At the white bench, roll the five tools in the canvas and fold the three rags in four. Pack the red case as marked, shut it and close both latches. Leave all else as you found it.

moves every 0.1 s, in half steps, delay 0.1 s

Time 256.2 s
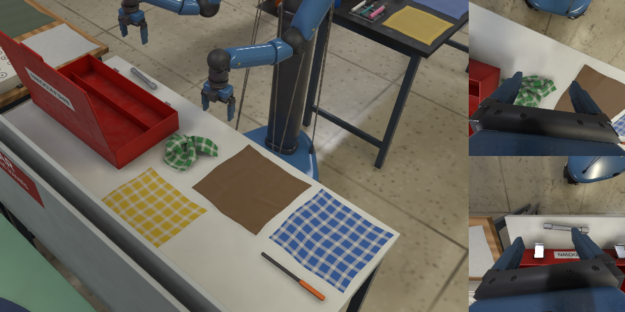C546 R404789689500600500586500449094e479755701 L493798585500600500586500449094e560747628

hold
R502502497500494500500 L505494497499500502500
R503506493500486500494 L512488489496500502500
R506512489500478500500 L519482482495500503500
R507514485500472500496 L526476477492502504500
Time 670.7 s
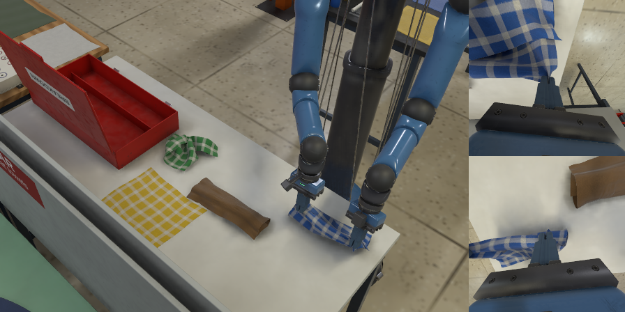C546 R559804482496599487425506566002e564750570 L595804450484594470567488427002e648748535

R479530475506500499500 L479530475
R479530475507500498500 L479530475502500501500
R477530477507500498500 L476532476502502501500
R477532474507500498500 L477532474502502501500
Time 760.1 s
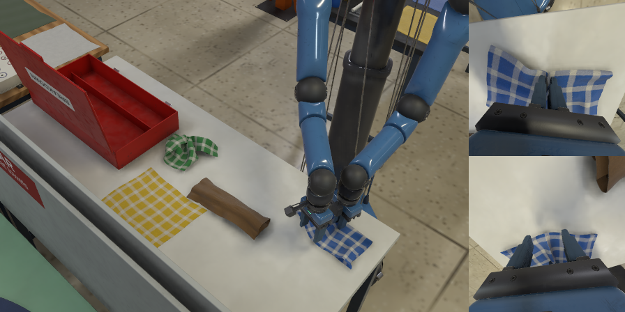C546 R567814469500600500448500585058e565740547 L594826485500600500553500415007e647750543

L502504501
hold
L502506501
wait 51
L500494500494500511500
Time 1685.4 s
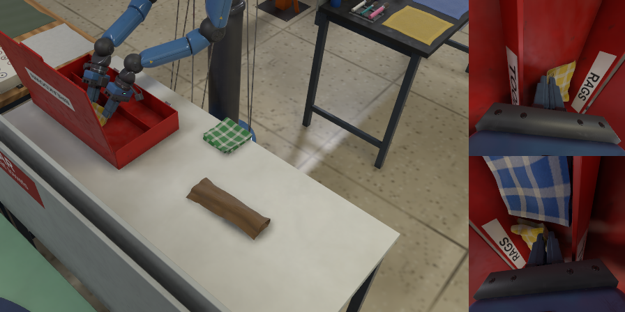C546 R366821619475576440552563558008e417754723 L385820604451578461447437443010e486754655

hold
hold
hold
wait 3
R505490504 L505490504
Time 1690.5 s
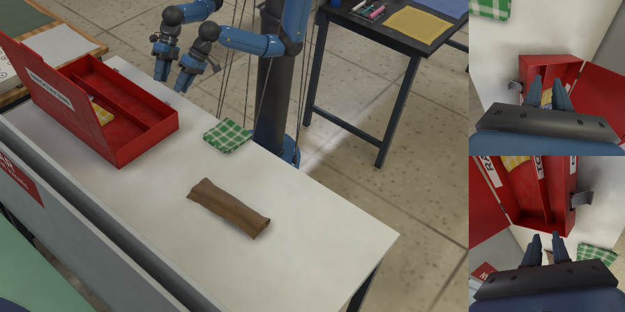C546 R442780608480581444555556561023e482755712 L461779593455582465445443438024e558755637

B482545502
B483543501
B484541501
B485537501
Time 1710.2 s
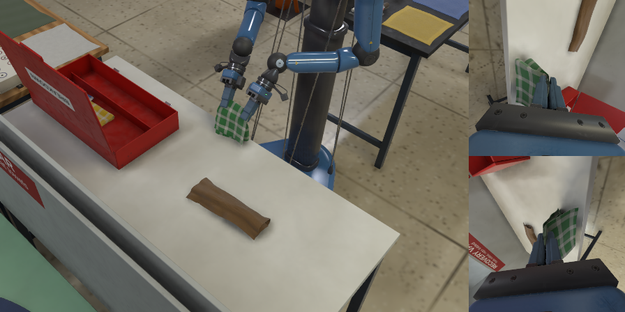C546 R498801598473567431547571552007e531752716 L517801581451569447453428449008e624753623

hold
hold
hold
hold
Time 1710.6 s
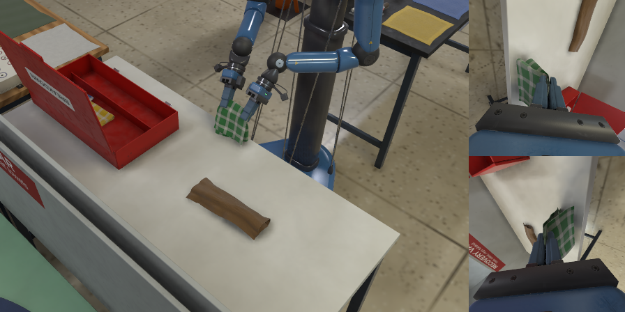C546 R498801598473567431547572552007e531752716 L517801581451569447453428449008e624753623

L501500498
hold
hold
hold
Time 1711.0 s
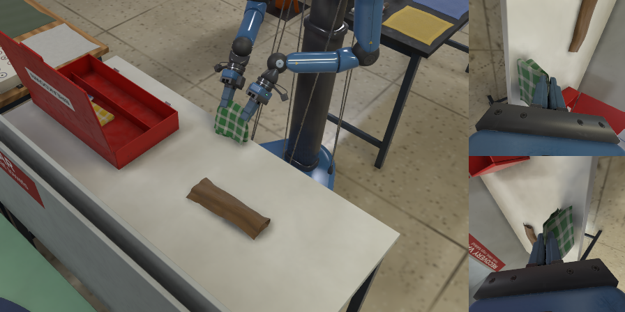C546 R498801598473567431547572552007e531752716 L517801581451569447453428449008e624753623

hold
hold
hold
hold
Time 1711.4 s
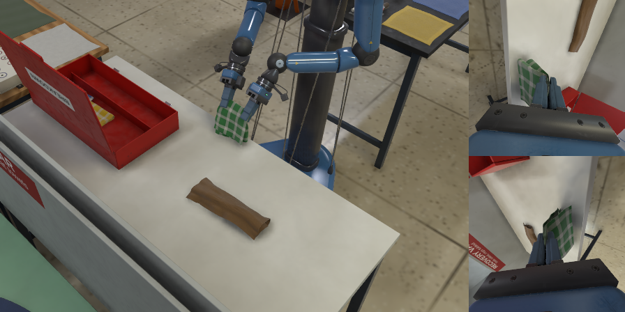C546 R498801598473567431547572552007e531752716 L517801581452569447453428449008e624753623

hold
hold
R501488498503500500500 L500488500501500498500
R500476497505500497500 L498476499504500495500
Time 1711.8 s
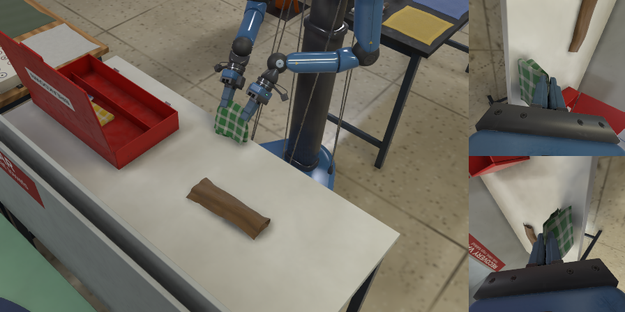C546 R498801598473567431547572552007e531752716 L517801581452569447453428449008e624753623

R498466496507500495500 L497466498508500493500
R497460498508500493500 L497460498508500493500
R497458498509500492500 L495456496508500493500
R495456496508500493500 L497456495509498492500
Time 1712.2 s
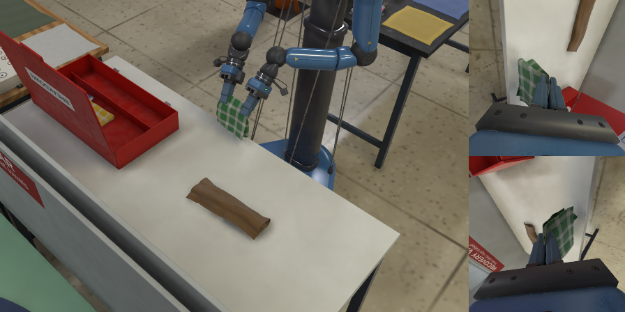C546 R498794597476571434549567555007e531753714 L516794581454574450450432446008e622754623

R497456495508500493500 L498456496508500493500
R498456496506500492500 L497456498508500493500
R498456496505500494500 L497456498505500494500
R497456498505500497500 L497454498504500495500
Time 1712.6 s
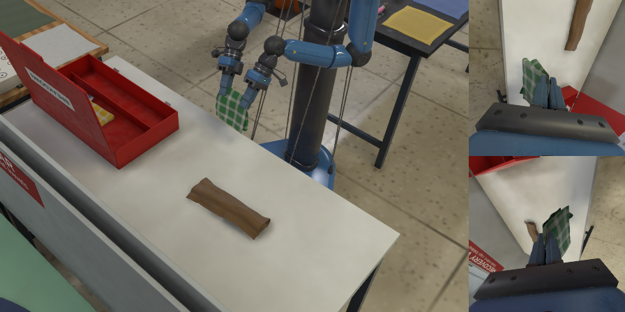C546 R497784596480576438553561559007e530754708 L516784580458579455447439442008e617755623

R497458498505500497500 L497458498504500495500
R497462498 L497462498504500495500
R500468497502500497500 L498470499
R498476499 L498476499503500500500
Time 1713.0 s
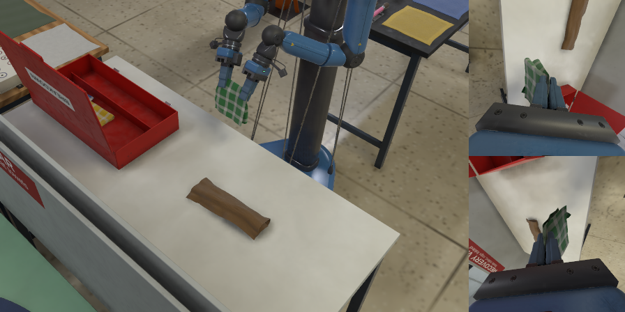C546 R497775596482579441554558561007e529755703 L515775579461582457445442440008e611755621

R498486499501500498500 L501486498
L501494498501500498500
hold
hold
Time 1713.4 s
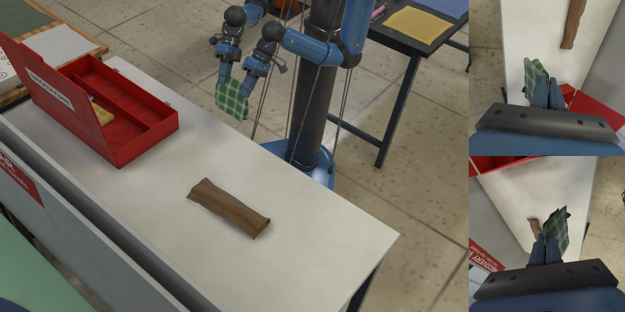C546 R497771595483580442555557561007e528755700 L515771579462582458444443439008e608755621

hold
hold
hold
B502496500
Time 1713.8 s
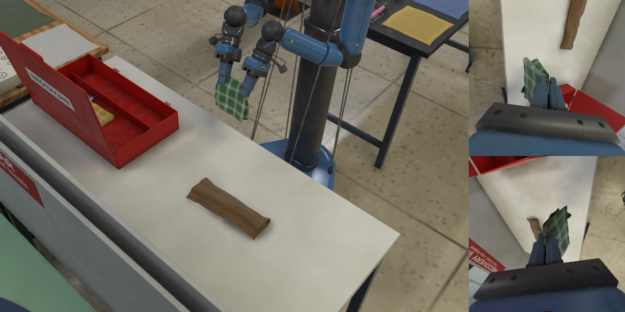C546 R497771596483580442555557561007e528755700 L515771579462583458444444439008e608755621

B507488500
B513478500
L490502503 B518468500
B522460500
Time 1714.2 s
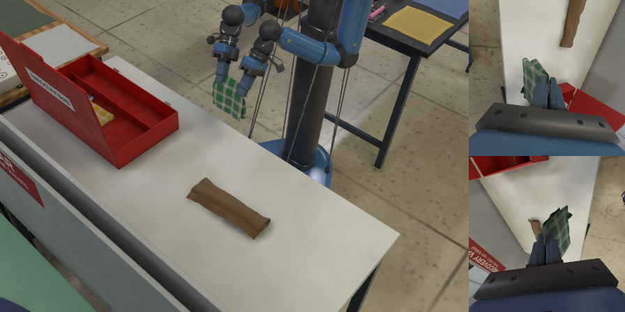C546 R493771596483579442555557561007e523755702 L511771580461582459445443439008e603755622

B526453500
B528449500
B530446500
B531444500
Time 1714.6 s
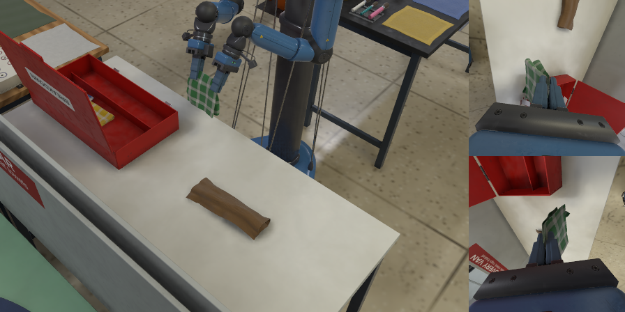C546 R468771602483580442555557561007e500755707 L487771586462583458444444439008e580755628

B531444500
B530446500
B529449500
B526453500
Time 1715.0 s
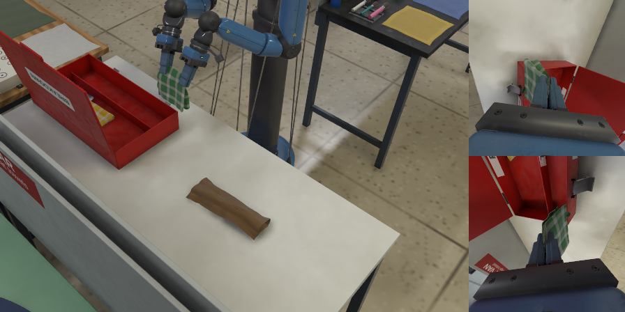C546 R441771609483580442555557561007e473755714 L459771593462583458444444439008e552755634

B522460500
B518467500
B514476500
B508485500
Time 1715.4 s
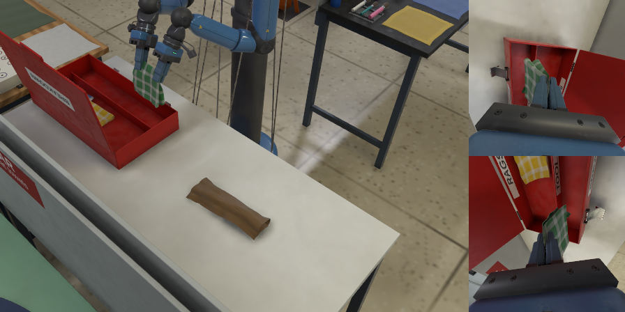C546 R419772614484580442556556561007e452755719 L437772598462583458444444439008e532755639

hold
hold
hold
hold
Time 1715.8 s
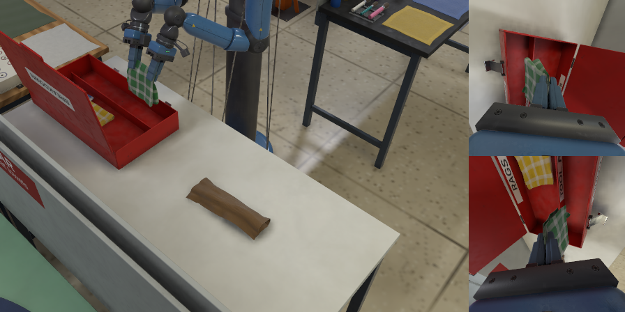C546 R415772615483580442555556561007e448755720 L434771599462583458444444439008e527755640

hold
hold
B500500500
hold
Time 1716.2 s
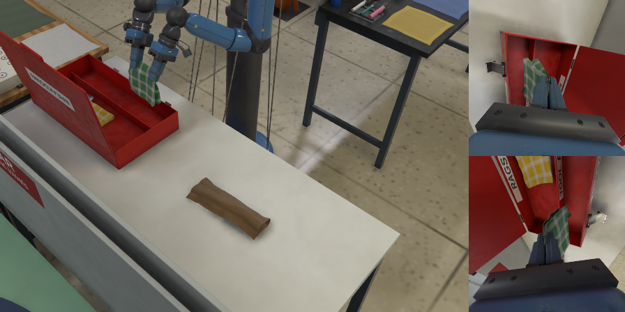C546 R416771615483580442555557561007e448755720 L435771599462583458444444439008e528755640

hold
R495500491 L495500491
R481502479 L481502479
R468506469 L470506471
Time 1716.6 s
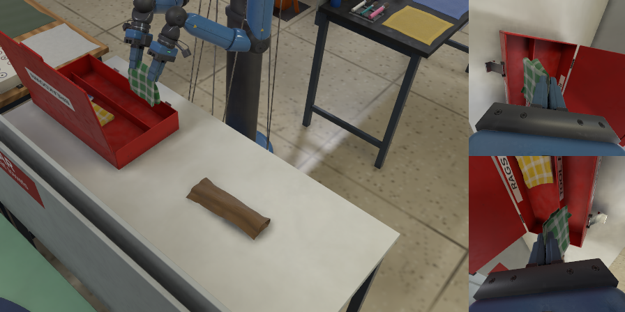C546 R416771614483579442555557561007e448755719 L434771598462583458444443439008e527755640

R462508464 L462508464
R462508464 L460508463
R465506464 L465506464
R466506465 L466506465
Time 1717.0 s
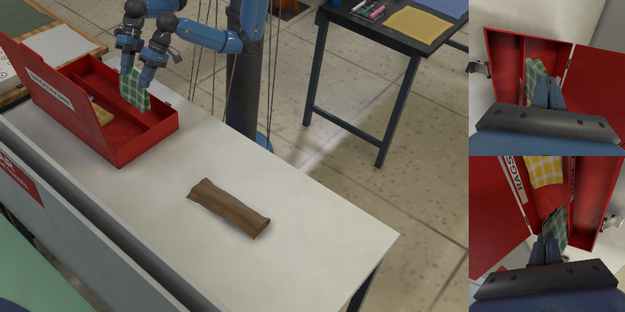C546 R408773607483580442555556561007e445755711 L426773590462583459444444439008e519755638

R466508465501502498500 L466508465
R466514465 L466514465501500498500
R466520465501500498500 L467518464
R468522467 L468522467501500498500
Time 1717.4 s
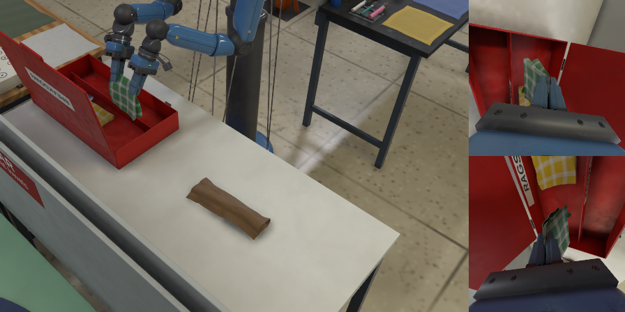C546 R400775599483580442556556561007e441755702 L419775582463583459444444439008e510754634

R469520465501500498500 L468522467501500498500
R469520465501500498500 L471520466501500498500
R469520468501500498500 L471520466501500498500
R469520468501500498500 L471520466503500500500
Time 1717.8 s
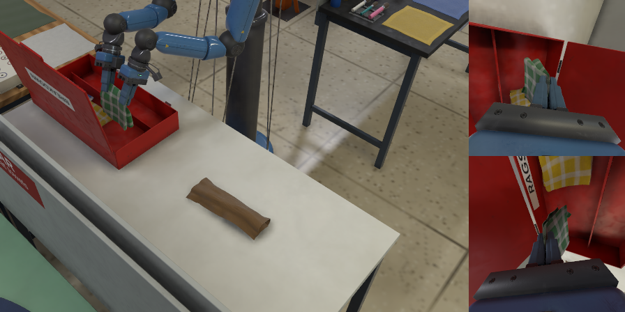C546 R393781591485581443557554562007e436753694 L411781575464584460443446438008e503752630

R471522466504500498500 L468520467504500498500
R471524466 L469524468
R469526468502500497500 L471528469502500497500
R471530472502500497500 L472530470502500497500
